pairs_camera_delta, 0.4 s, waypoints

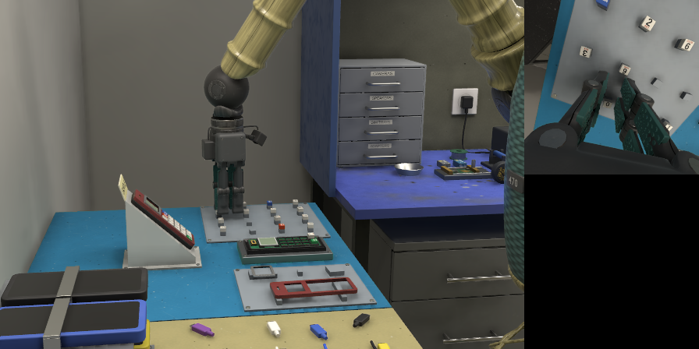R -67 56 1444, 0 97 25, 26 24 -94, 21. Camera 440, 0 -97 -25

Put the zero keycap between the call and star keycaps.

position x=+0 y=+1 z=+1 rotation rx=+0.0 ry=-0.3 rz=-0.1 grip=-15
